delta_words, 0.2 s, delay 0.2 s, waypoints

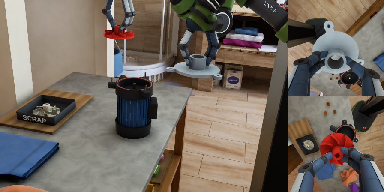R -78 204 1096, 0 100 0, 87 0 -49, 17, tips 0 -16 145, 12 19 146, -12 18 146. L 164 264 923, 0 100 0, -93 0 -37, 38, tips 0 28 145, 12 -27 146, -12 -27 146. Base. Camera 588, 1 38 92, 100 -4 0

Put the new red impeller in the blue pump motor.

R right 21 down 44 near 5 close 14t500522490i500480492m500479490 L up 1 close 15t500471489i500526490m500526490 B500500500
